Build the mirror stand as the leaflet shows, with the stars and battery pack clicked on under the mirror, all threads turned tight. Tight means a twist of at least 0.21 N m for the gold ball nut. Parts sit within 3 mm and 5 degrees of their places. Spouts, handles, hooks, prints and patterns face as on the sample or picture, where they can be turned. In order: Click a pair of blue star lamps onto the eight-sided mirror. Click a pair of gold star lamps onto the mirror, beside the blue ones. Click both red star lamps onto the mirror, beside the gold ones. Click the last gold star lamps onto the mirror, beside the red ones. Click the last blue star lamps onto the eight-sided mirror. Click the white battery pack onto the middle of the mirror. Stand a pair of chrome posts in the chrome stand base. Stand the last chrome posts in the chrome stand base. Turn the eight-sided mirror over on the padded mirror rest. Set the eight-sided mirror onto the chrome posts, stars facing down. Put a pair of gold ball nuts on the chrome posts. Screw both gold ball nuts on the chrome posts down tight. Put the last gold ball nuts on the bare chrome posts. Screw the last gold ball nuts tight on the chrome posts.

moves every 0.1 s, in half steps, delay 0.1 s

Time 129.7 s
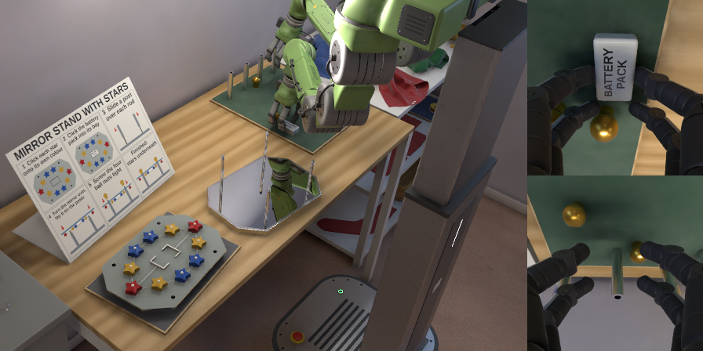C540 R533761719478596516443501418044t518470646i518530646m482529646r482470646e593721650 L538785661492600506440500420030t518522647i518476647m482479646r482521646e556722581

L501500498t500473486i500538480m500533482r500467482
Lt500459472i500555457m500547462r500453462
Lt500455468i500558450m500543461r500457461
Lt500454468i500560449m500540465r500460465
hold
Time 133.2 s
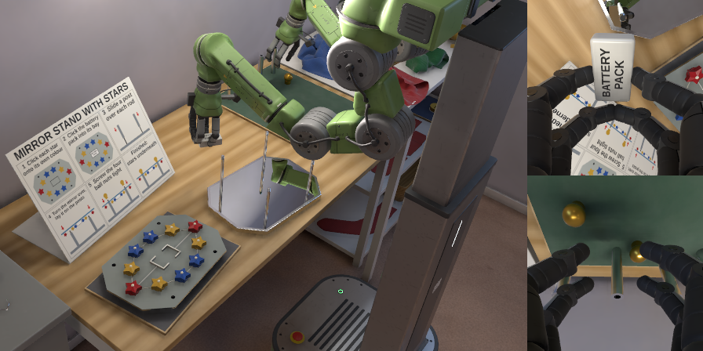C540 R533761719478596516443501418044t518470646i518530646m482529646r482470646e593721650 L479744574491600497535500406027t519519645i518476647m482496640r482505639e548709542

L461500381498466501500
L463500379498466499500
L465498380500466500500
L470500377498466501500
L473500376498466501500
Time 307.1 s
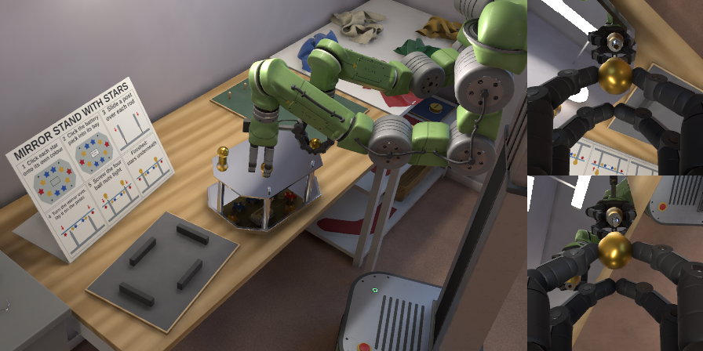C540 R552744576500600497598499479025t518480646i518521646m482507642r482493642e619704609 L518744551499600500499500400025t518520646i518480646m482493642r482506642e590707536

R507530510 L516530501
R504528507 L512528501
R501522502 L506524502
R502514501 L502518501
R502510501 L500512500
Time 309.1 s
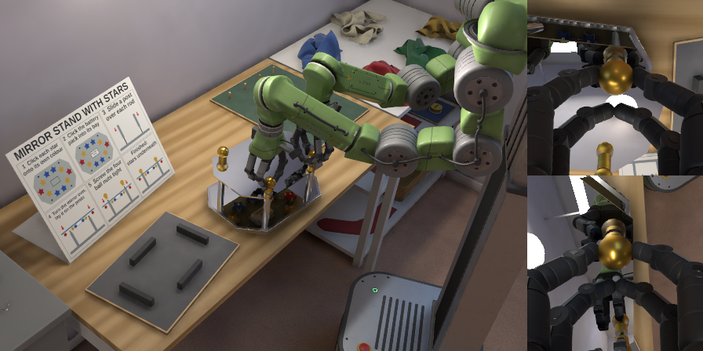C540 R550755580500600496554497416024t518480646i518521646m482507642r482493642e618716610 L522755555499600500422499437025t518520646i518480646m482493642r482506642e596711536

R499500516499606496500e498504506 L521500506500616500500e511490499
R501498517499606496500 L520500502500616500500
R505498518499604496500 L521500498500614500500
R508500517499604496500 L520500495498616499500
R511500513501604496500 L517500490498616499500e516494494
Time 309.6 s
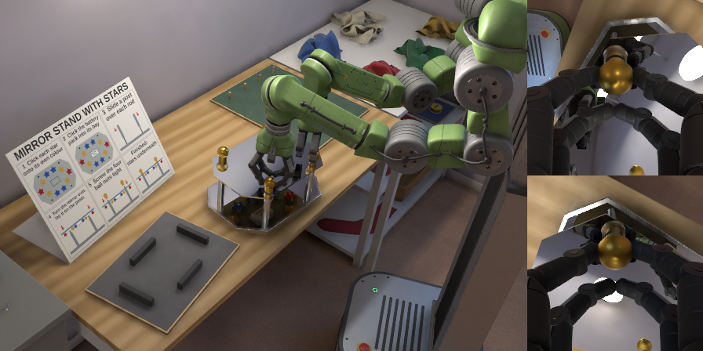C540 R550755584500600496470496405024t518480646i518521646m482507642r482493642e618718611 L526755556499600500404499528024t518520646i518480646m482493642r482506642e600708535

R513498512501604496500 L516500488498616499500e512506493
R516498511499604496500 L513500485500616500500e510510494
R516498509499604496500 L509500484500616500500e506508493
R517500505499604496500 L505498483498614499500e504500495
R518498501499606496500 L501498484498616499500e499498496
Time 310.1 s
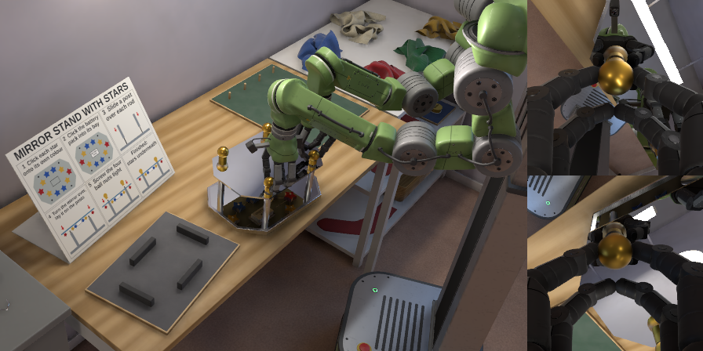C540 R553755587500600496405499470024t518480646i518521646m482507642r482493642e620722613 L529755552499600500479500598024t518520646i518480646m482493642r482506642e604709534

R519498499499606496500 L496500484498616499500e497494497
R516500496501598496500t500509496i500488496 L496500486498608499500t500491497i500512496
R511500497501568498500t500503499i500496499m500499500r500501500 L496500491500574500500t500497499i500504499m500501500r500499500
R507498498500532500500t500499500i500501500m500501500r500499500 L499500498500536500500t500501500i500499500m500499500r500501500e501484498
R504498499498512499500t500499500i500502500 Lt500502500i500499500r500502500
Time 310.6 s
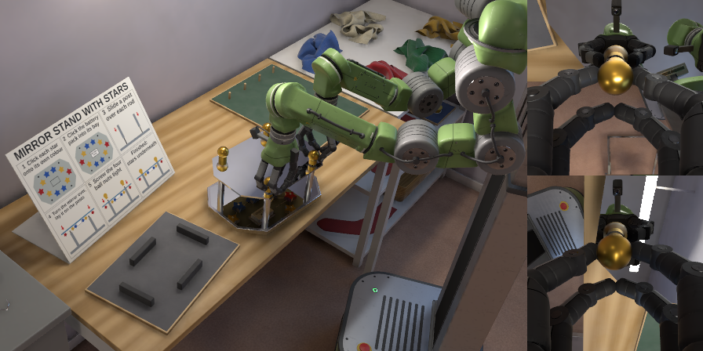C540 R557755586500600496415502553025t518479646i518521646m482507642r482493642e624722613 L528756548499600500567500575025t518520646i518479646m482493642r482507642e603707533

Rt500499500i500502500m500502500r500498500 Lt500502500i500498500m500498500r500502500
R501500502500500500500t500498500i500502500m500503500r500497500 Lt500503500i500498500m500497500r500503500
Rt500495500i500505500m500509501r500491501 Lt500505500i500495500m500491501r500508501
R502498501t500493500m500514503r500486503 Lm500487503r500514503
Rt500496500i500502500m500514503r500486503 Li500497500m500487504r500514504
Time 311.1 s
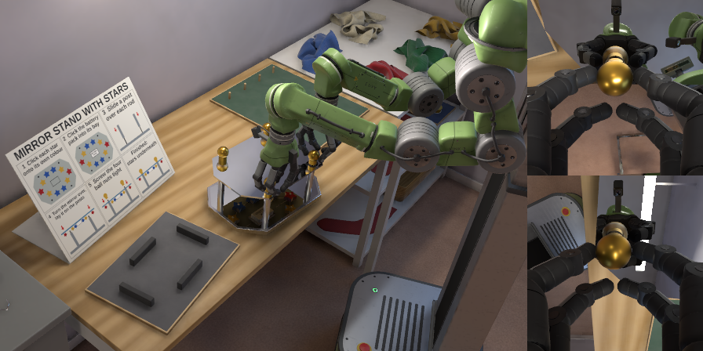C540 R557755586500600496418502558032t518476647i518524646m482511642r482489642e624722613 L528756548499600500570501571033t518524646i518476646m482489642r482510642e603705533

R502500501500492500500t501500500m500510503r500489503 L504498501500492500500m500490503r500511503
R497500503504454499500t500502500m500506502e498502499 L507498506500452500500t500500501m500494502r500507502e498520501
R488498505508412500500 L509498513500410500500m500496501
R484498504508390502500m500502501r500498501 L508498517502388501500
R485496502502386501500 L505496518502384501500
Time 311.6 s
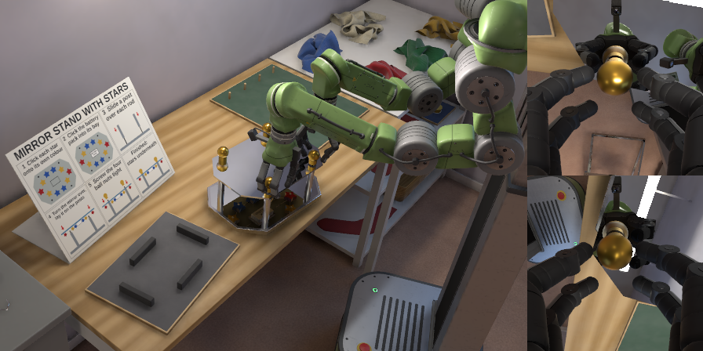C540 R555755587500600499404501528037t518473647i518526646m482525646r482475646e622720613 L529756549500600500542501591038t518527647i518473647m482475646r482526646e603708533

R486498498500386500500m500501500 L503498518500382500500
R485498494500388500500 L497498518500382500500
R488498490500388500500 L493498517500382500500
R489498488500388500500 L492498514502384501500
R492498485500386500500e495492496 L488498511502384501500e481510507
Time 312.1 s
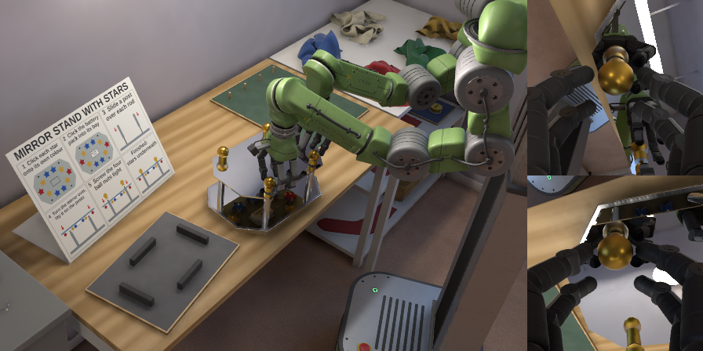C540 R551755585501600501428501431037t518473647i518526646m482526647r482473647e620715612 L529755554500600500440500580038t518527647i518473647m482474647r482526646e601714535

R496498484500386500500 L485496508500382500500e479500507
R501498484498388499500e497492497 L484496504500382500500e480498505
R504498485498388499500 L485496502500384500500e482500503
R509498484500388500500e501494498 L487500496500384500500e483500501
R511498484499388502500e501500496 L485498494502384501500e485498500
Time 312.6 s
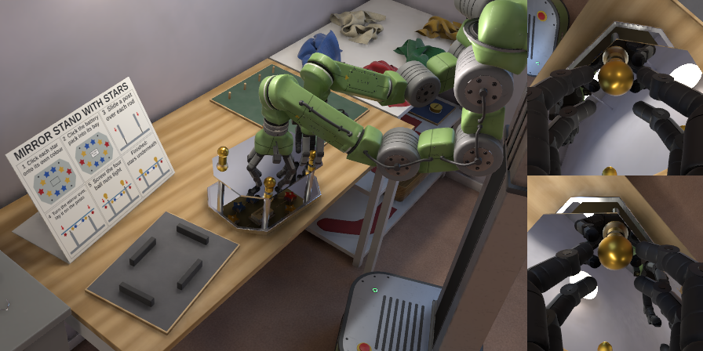C540 R550755581501600500534500406037t518473647i518526646m482527647r482473647e619711610 L524755556500600500403500474038t518527647i518473647m482474647r482526646e595715537

R512498487500388500500e502506499 L488498490502382501500e488502499
R515496490500388500500e501504498 L491496487499384502500e490500497
R519498493500388500500 L494496484500384500500e493498496
R519500497500386500500e510494503 L497496482500382500500e495498495
R520500502500386500500e506502502 L501498484500382500500e499502496
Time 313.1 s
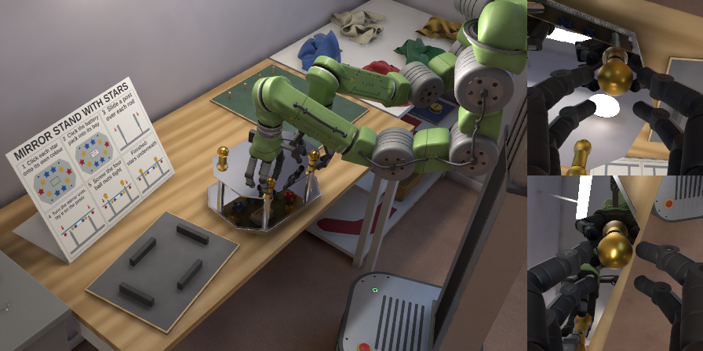C540 R553755578500600501598500482037t518473647i518526646m482527647r482473647e621711609 L521755552500600500478500403038t518527647i518473647m482474647r482526646e593715536

R520500504500386500500e506508502 L505500483500382500500e504502495
R519498507500388500500e506506502 L509498484500384500500e508500494
R518498511500388500500e505506504 L513498485500384500500e510498494
R515498515498386499500e505508504 L516498488500382500500e514500496
R512498516498386499500e503508505 L517498490500384500500e516500496
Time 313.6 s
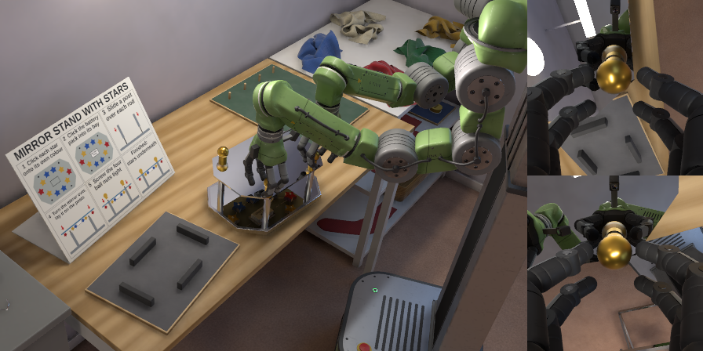C540 R557755579500600501573499569037t518473647i518526646m482527647r482473647e624713611 L522755548500600500568500427038t518527647i518473647m482474647r482526646e594715534

R510500517500386500500e503508505 L518498495500384500500e516498496
R505498520500388500500e503506503 L519496499500382500500e515504498
R501498519500388500500 L520498504500382500500e513514499
R498498516500392500500 L517498505500388500500
R497498512500422500500 L513498504500420500500
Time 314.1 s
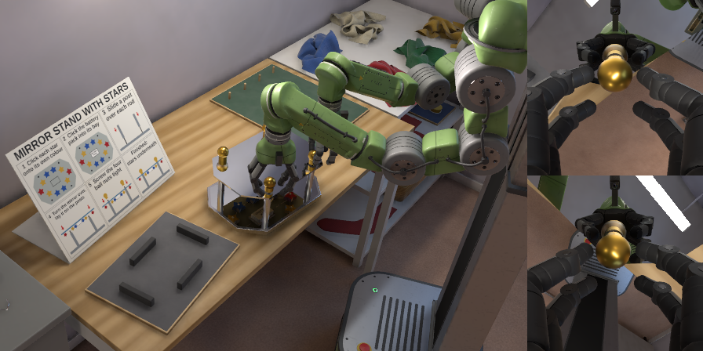C540 R558754584500600500467500594037t518473647i518526646m482527647r482473647e626713613 L527754547500600500593500536038t518527647i518473647m482474647r482526646e599717533

R500500506500456500500t500503500i500498500m500497500r500503500 L510498503500456500500t500497500i500503500m500503500r500498500
R501500502500480500500t500505500i500492500m500495500r500506500 L505498504500482500500t500494500i500505500m500505500r500495500
R502498501500492500500t500505500i500496500 L503500503500494500500m500505500
Rt500505500i500496500m500495500r500506500 Lt500494500i500505500m500505500r500495500
Rt500501500i500501500m500495500r500505500 Lt500499500i500505500m500505500r500495500
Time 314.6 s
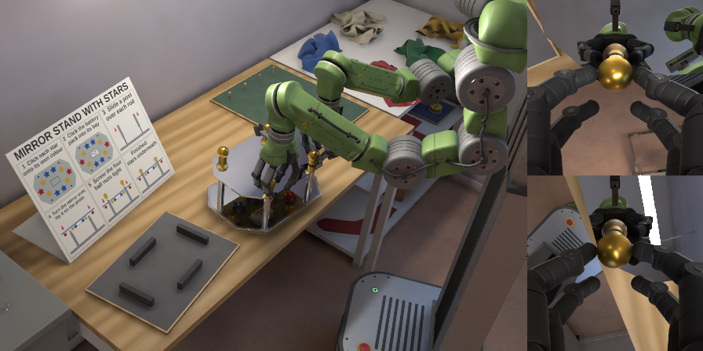C540 R558755585500600500440500580029t518477647i518522647m482523647r482478647e627712613 L528755547500600500578500563030t518522647i518477647m482477647r482523646e599718533

Rt500501500i500499500m500498500r500501500 Lt500498499i500501500m500502500r500498500
Rt500505498i500493498m500495498r500506498 Lt500494498i500507498m500506498r500495498
R502498501499508502500t500510497i500486496m500490496r500511496 L500498500500508500500t500489496i500513495m500511496r500490496
R504500495499548502500t500513495i500482494m500486494r500515494e502492499 L495498496500546500500t500486495i500517493m500515494r500486494e498500501
R508498488500590500500m500489496 L489498495499588502500i500517494m500511496r500489496
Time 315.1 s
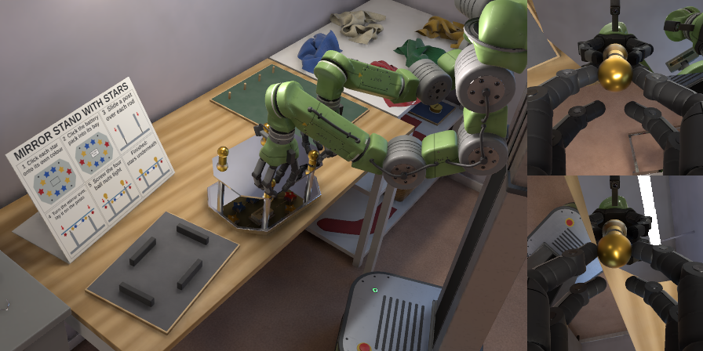C540 R558755585500600500445500583026t518479647i518521646m482514644r482488644e627711613 L528755547500600500582500558026t518520647i518479646m482487644r482514644e599718533

R506498485500610500500t500514495i500483494m500492498r500508497 L485496496499610502500i500518494r500493498
R502498484500614500500m500496499 L484496498500616500500
R499498483499614502500r500503499 L484496504500614500500
R494498484499616502500 L485496508500614500500
R491498487500616500500 L488496511499614502500
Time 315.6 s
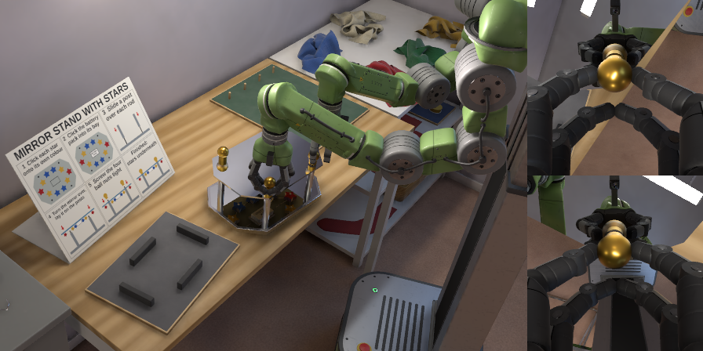C540 R559755581500600500532500595025t518479646i518521646m482507642r482494642e625714612 L524755546500600500596500471026t519520646i518479646m482493642r482507642e596715534

R488498490500616500500 L490496514499616502500
R488498492500614500500 L493498517500614500500
R487498496500614500500 L497498518500614500500
R484498499502614501500 L501496519500616500500
R484498504501614502500 L505496518498614499500
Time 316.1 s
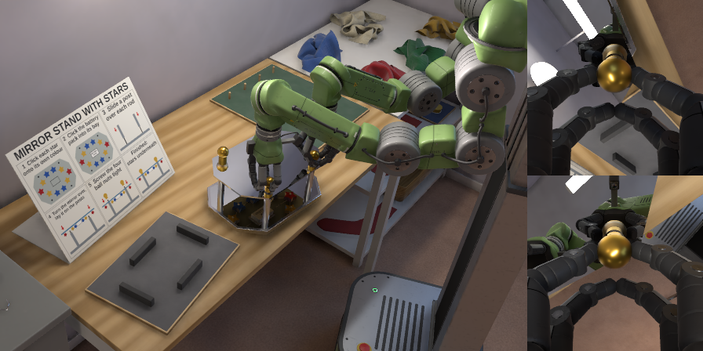C540 R555755577501600500598499518025t518479646i518521646m482507642r482494642e620719609 L520755550500600500522500402025t518519646i518478647m482493642r482507642e594710535

R485498508499614502500 L510498517498614499500
R487498511500614500500 L514498516500614500500
R490498514500616500500 L517496513500616500500
R493498517500616500500 L520496512500616500500
R497498518499614502500 L521498508500614500500e513500499
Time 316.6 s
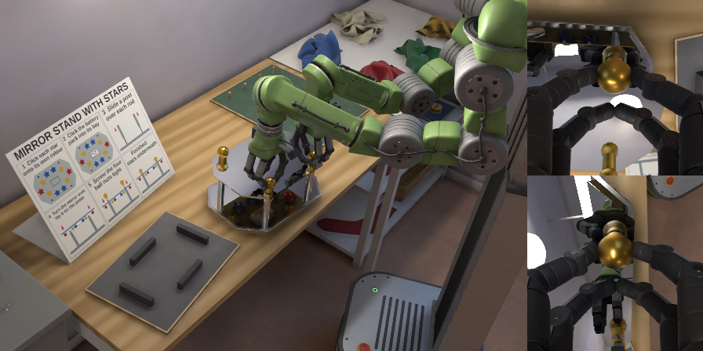C540 R550755580500600500555500417025t518480646i518521646m482507642r482494642e616720609 L522755555500600500419500442025t518519646i518478647m482493642r482507642e597704536

R499498518502614501500 L522498504498614499500e513510499
R503498519502614501500 L523496500498614501500e513512499
R507498519500614500500 L522498496498614499500e514508496
R510498517500614500500 L521496491498614499500e512506495
R512498516500614500500 L518496488500614500500e512506495
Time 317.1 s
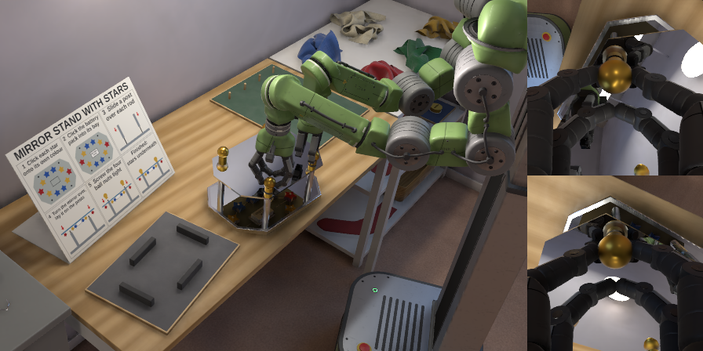C540 R550755584500600500455500411025t518480646i518521646m482507642r482494642e617720611 L527755555500600500409500542025t518520647i518479647m482493642r482507642e601707535

R515498513500614500500t501512496i499482494 L515498485500614500500e510504494
R518498509502614501500 L513498483498614499500
R519498505502616501500 L509496482498616501500e505506495
R520498502500616500500 L505496481499616502500e504510495
R519498497500614500500e508500502 L502496480500614500500e499502496
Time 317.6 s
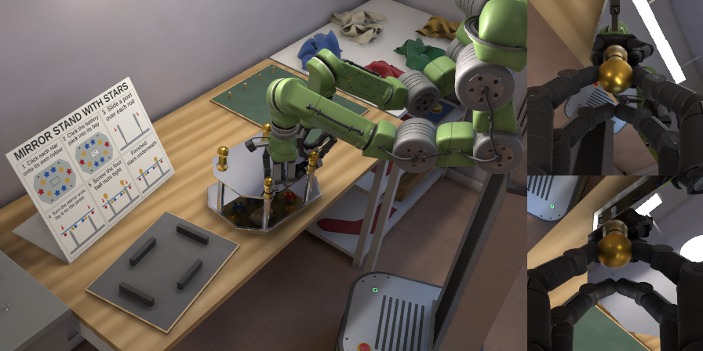C540 R553755587500600501401500485025t519480647i518521646m482507642r482494642e621720612 L530755552500600500482500598025t518520647i518479647m482493642r482507642e603707534

R518498495500606500500t500509497i499486496m500498499 L497498481498606499500t500490497i500513495m500502499r500498499
R513498498499572502500t500503499i500495499m500499500r500501500 L498498487498572501500t500497499i500505499m500501500r500499500
R507498498499536502500t500499500i500501500m500501500r500499500 L500496494499536502500t500501500i500499500m500499500r500501500
R502498499500512500500i500501500m500501500 Li500498500
Rt500499500i500502500m500502500r500498500 L502498499500502500500t500501500i500498500m500498500r500502500
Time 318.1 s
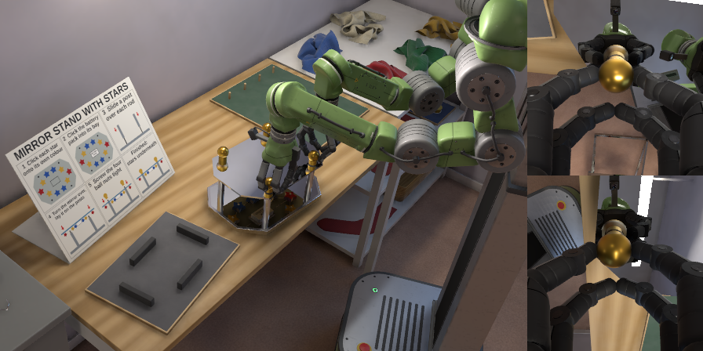C540 R557755586500600500418500557027t519478647i518521647m482508642r482494643e624720613 L529755548500600500555500583027t519522647i518479647m482493642r482507642e603706533

Rt500498500i500502500m500503500r500497500 Lt500501499i500497500m500497500r500503500
R502500501500500500500t500495499i500505499m500509501r500491501 Lt500505499i500495500m500491501r500509501
Rt500494500i500505500m500513503r500485503 Lt500506499m500486503r500514503
Rt500497500i500503500m500513503r500485503 Li500498500m500486504r500514504
R501498502500492500500t499500500m500510503r500489503 L503498503500492500500t500500501m500489503r500511503
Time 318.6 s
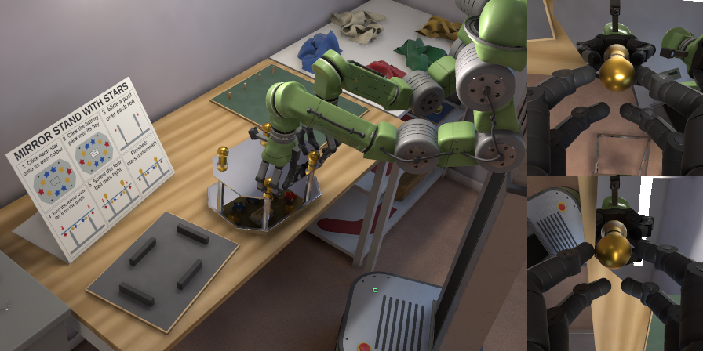C540 R557755586500600500419500558037t519473647i518526646m482515643r482486643e623720612 L529755548500600500556500583038t519527646i518474647m482485643r482515643e603706533

R496498505500452500500t500501500m500506502r500494502 L506498508498454499500
R490498507498410499500t500501500m500504501r500496501 L506498514498414499500
R486498504498390499500 L505498518500394500500t500499500
R485500502499388502500 L503498519499390502500m500499501r500501501
R484500498499386502500 L499500516499388502500
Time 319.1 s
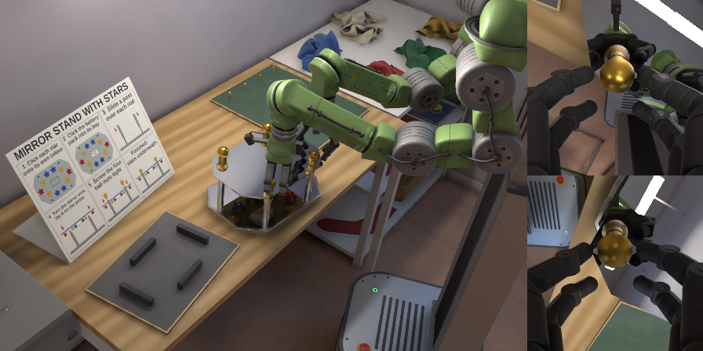C540 R555755587501600500400501507038t518473647i518527647m482526647r482474647e622718613 L530755551500600500506500600038t519527647i518473647m482475646r482526646e603709534

R485498494500384500500 L496500515500388500500m500499500r500501500
R486496490500386500500 L492498514500390500500
R489498487499386502500 L490498514500390500500
R494498486499386502500e497494497 L488498511499388502500e481510507
R498498485500386500500e497502497 L486498506499388502500e484502506
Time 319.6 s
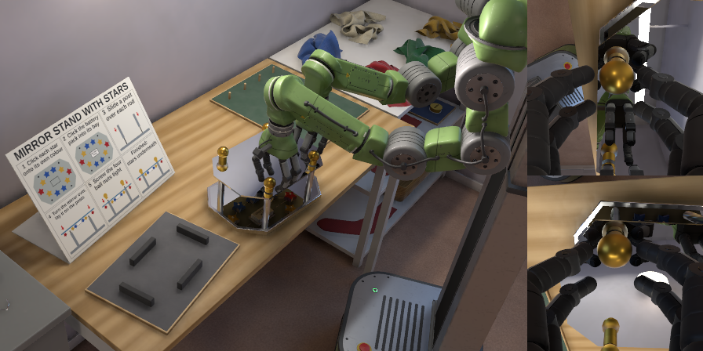C540 R550755584500600500454500411038t518473647i518527647m482526647r482473647e619712611 L527755555500600499412501548038t519527647i518473647m482473646r482527646e598714536

R501498484500386500500e493504496 L485498502501390502500e482498503
R503498482500386500500 L485498500501390502500e482502503
R507500483500386500500e499492496 L487498496500388500500e483500501
R511500484500384500500e501500498 L488498492500388500500e485498500
R514498487500386500500 L488500490500390500500e488502499
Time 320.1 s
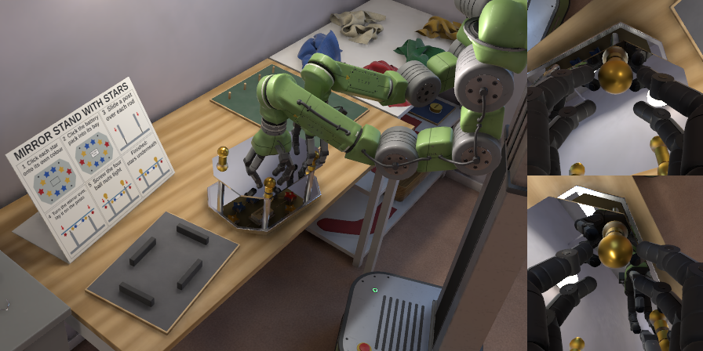C540 R550755580500600500546500411038t518473647i518527647m482526647r482473647e619712610 L523755555500600500409500458038t519527647i518473647m482473646r482527646e595714537

R517498490499384502500e504492499 L491498489499388502500e490502497
R520498495499386502500e506500500 L494496486499388502500e495498496
R521500498500386500500e508508502 L499498483500390500500e497502495
R520498502500386500500e504506501 L502498484500390500500e499502496
R519500505500384500500e506506502 L504498485499388502500e504500495
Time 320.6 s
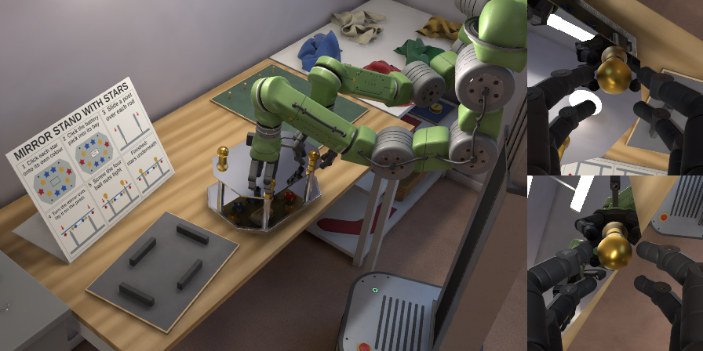C540 R555755578500600500600500508038t518473647i518527647m482526647r482473647e622712610 L521755551500600500499500400038t519527647i518473647m482473646r482527646e593715535

R518500509499386502500e505506504 L506498485499388502500e508500494
R518500511499386502500e507508504 L510500486500388500500e508502494
R515498515500386500500e507508504 L513498489500390500500e510500494
R510498515500386500500e501506502 L517498490499390502500e514500496
R507500519500384500500e501506502 L519498493499390502500e516500496
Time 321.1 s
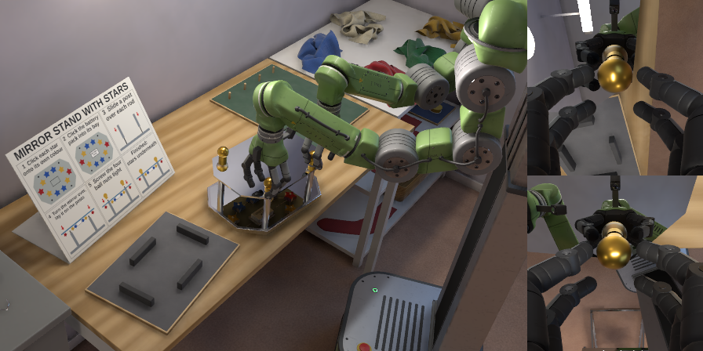C540 R558755580500600500551500586038t518473647i518527647m482527647r482473647e625714611 L522755547500600500579500439038t519527647i518473647m482473646r482527646e595715534

R505500520500384500500e501506504 L519498497500388500500e516500496
R499498518500384500500 L518498501500388500500e513506499
R496498515500390500500 L517500505500394500500e508514500
R497500512500422500500 L513500504500424500500
R500500506499456502500t500503500i500497500m500497500r500503500 L508498502500456500500t500496500i500503500m500503500r500498500
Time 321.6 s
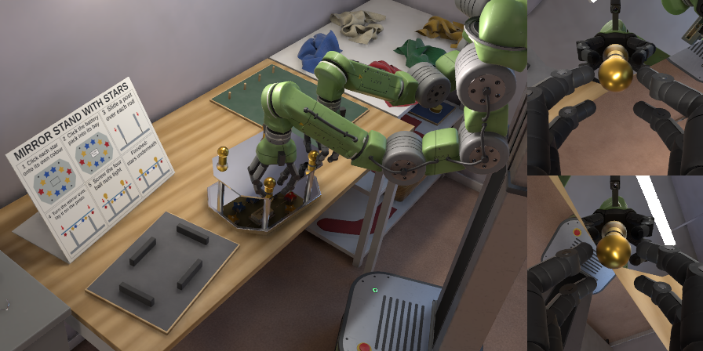C540 R558755584500600500451500587038t518473647i518527647m482527647r482473647e626713613 L527755547500600500594500535038t519527647i518473647m482473646r482527646e599716533

R501498502499480502500t500505500i500495500m500495500r500505500 L503498503499480502500t500494500i500505500m500505500r500492500
R501498502500492500500t500505500i500495500 Lt500494500i500505500r500490500
Rt500505500i500495500m500495500r500505500 L504498501t500494500i500505500m500505500r500495500
Rt500501500i500495500m500495500r500505500 L502498501500500500500t500499500i500506500m500505500r500496500
Ri500495500m500495500r500505500 L502498501t500500499i500501499m500505500
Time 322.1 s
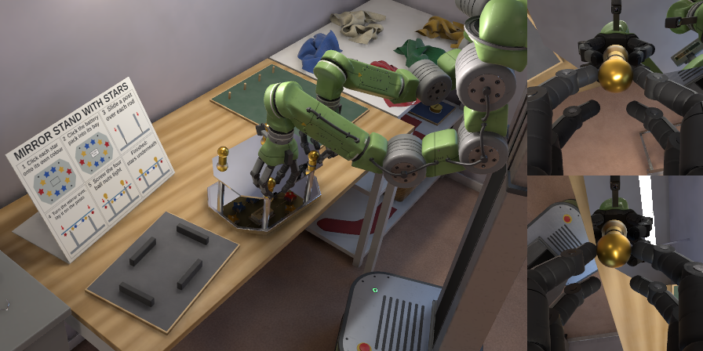C540 R558755585500600500433500575028t518477647i518522647m482521647r482479647e627712614 L528755547500600499584501554028t519521647i518477647m482479646r482519646e599718534

Rt500505499i500495499m500497499r500504499 Lt500495498i500506498m500503499r500496499
R502500499500508500500t500510497i500490496m500492497r500508497 L502498501500508500500t500489497i500511496m500508497r500490497
R506500493500548500500t500515495i500484494m500487494r500513494e502490499 L496498499500546500500t500485495i500518494m500513494r500485494e498500499
R510498488500592500500i500484494m500488495r500512495 L489498495500588500500m500512495
R507498483500614500500t500515495i500483494m500491497r500509497 L484498498500608500500t500487495i500520493r500491496
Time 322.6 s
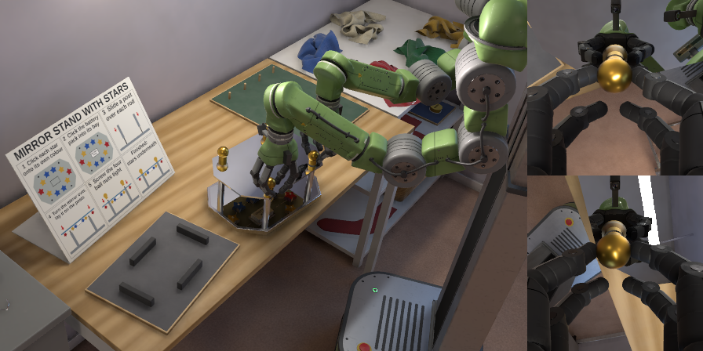C540 R558755585500600500445500583025t518478647i518520646m482512644r482488644e627712614 L527755547500600499591500542026t519520647i518478647m482488644r482510644e599717534

R503498482500620500500t500514495r500504499 L483496501500612500500i500519493m500504499
R499498483499620502500 L484496504500612500500r500497499
R496498484499618502500 L485496508500612500500
R492498485500618500500 L488496513500612500500
R489498488500620500500 L492498514500612500500
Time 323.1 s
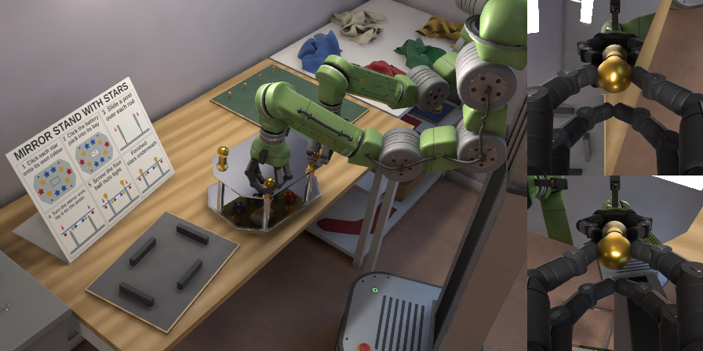C540 R558755580500600500547500588025t518479647i518520647m482506642r482493642e625716611 L522755547500600500584500445025t519520647i518479647m482492642r482505642e596713534

R486498492500618500500 L495498517500612500500
R485498496500618500500 L499496518500612500500
R484498499499618502500 L503496519500612500500
R484498504499620502500 L505498518498612499500
R485498508500618500500 L510498517498610499500
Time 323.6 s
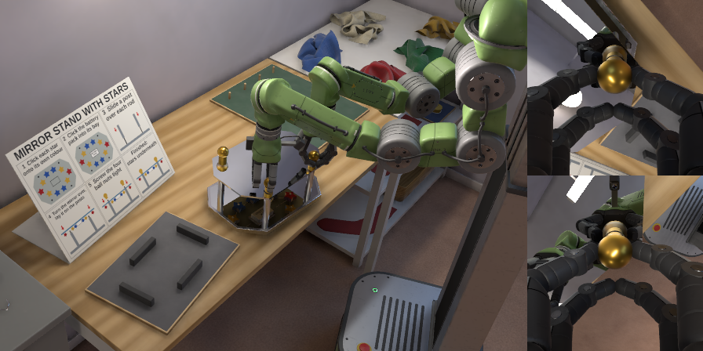C540 R554755577500600500600500498025t518480647i518521647m482506642r482493642e619720608 L520755551500600500495500400025t519520647i518479647m482492642r482505642e595708535

R487498511500618500500i500481493 L512496516501612498500
R490498514500618500500 L517496513501612498500
R493498517500618500500 L518496511500612500500
R496498520500618500500 L521498508500612500500e512498501
R500498521500618500500 L522498504498612499500e511508499
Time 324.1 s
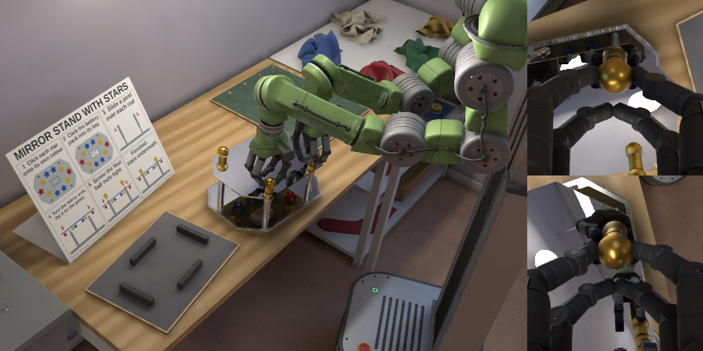C540 R550755580500600500544500410025t518480647i518521647m482506642r482493642e616720609 L523755555500600500411500453025t519520647i518479647m482492642r482505642e597704536

R503498519500618500500 L521498500498610499500e511510499
R507498519500618500500 L522498496500612500500e513506498
R512498518500618500500 L519496491500612500500e514504496
R515498515500618500500 L518496488498612499500
R518498511500618500500 L515498485498610499500e507510496
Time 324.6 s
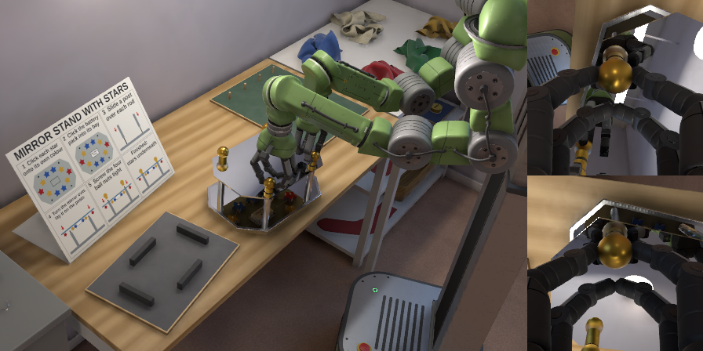C540 R550755585500600499441500419025t518480647i518521647m482506642r482493642e618721611 L527755555500600500415500552025t519520647i518479646m482492642r482505642e601706535

R518498509500620500500 L513496485500612500500e505516495
R519498505500618500500 L507496481500612500500e504508495
R520498502501618498500 L504498480498612499500
R519498497500618500500 L501498482498612499500e499494496
R518498495500612500500t500509497i499486495m500498499r500502499 L499496483500606500500t500489497i500513496m500502499e497500497
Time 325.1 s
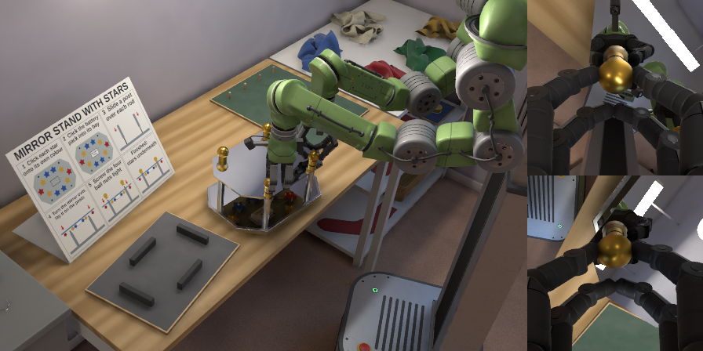C540 R555755587500600500403500526025t518480647i518521647m482506642r482493642e623721613 L530755551500600500511500599025t519520647i518480646m482492642r482505642e604707533

R512498495500576500500t500503499i500495499m500499500r500501500 L497496489500572500500t500496499i500505499m500501500r500499500e496502499
R505498497500536500500t500499500i500501500m500501500r500499500 L499498496500534500500t500501500i500499500m500499500r500501500
R504498499500512500500t500499500i500502500r500499500 Lt500501500i500499500m500499500
Rt500499500i500502500m500502500r500498500 L502498501t500502500i500498500m500498500r500502500
R502498501t500498500i500502500m500503500r500497500 L502498501499500502500t500502500i500498500m500497500r500503500
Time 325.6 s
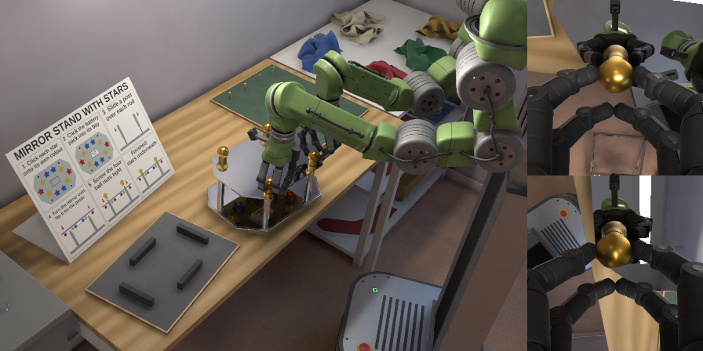C540 R557755586500600500426500567028t518477647i518522647m482507642r482492642e624721613 L529755549500600500553500585029t519522647i518478647m482491642r482506642e603707533

Rt500495499i500505499m500509501r500491501 Lt500505499i500495499m500491501r500509501
Rt500495500i500505500m500514503r500486503 Lt500505500i500495500m500487503r500515503
Rt500497500i500503500m500514504r500486504 Lt499503499i500497499m500487503r500515503
Rt501500500m500511503r500490503 Lt499500500i500499500m500490503r500512503
R501500502500492500500t500501500r500494502 L503498503500494500500
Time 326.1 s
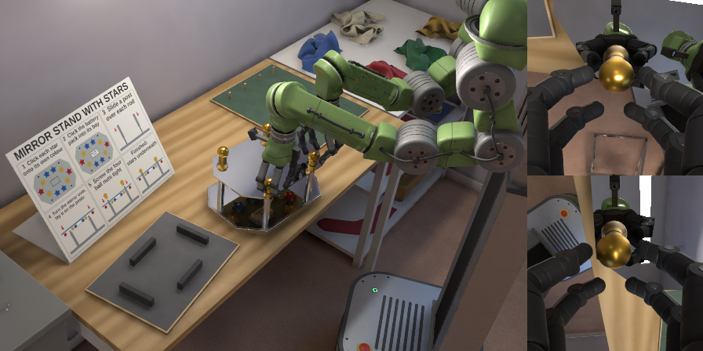C540 R557755586500600500426500567038t518472647i518527647m482520645r482480645e624721613 L529755549500600500553500585039t519528647i518473647m482480645r482519645e603707533

R496500505500452500500m500504501 L504498507501456498500m500497501r500504501
R490498507500410500500r500498500 L507498512501418498500m500498500
R486498506498388499500 L506498516500398500500
R484498504498384499500m500501500r500499500 L503500518500394500500m500499500
R484500499499382502500 L499498516500394500500
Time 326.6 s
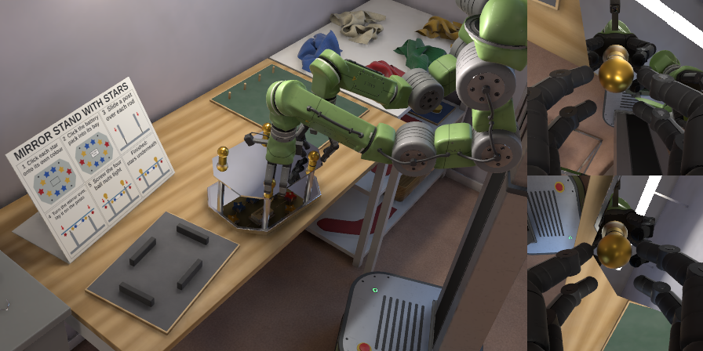C540 R555755587500600500402501518038t518473647i518527647m482526647r482474646e623718613 L530755551501600500506500600038t518527647i518473646m482474646r482526646e603709534

R485498496499384502500 L496498515498394499500
R486498492499384502500 L492498514498394499500
R489498488500384500500 L490500512499394502500
R492498485500382500500e493490496 L489500509499394502500e484510506
R496498484499384502500e493500496 L488498507500394500500e484500506
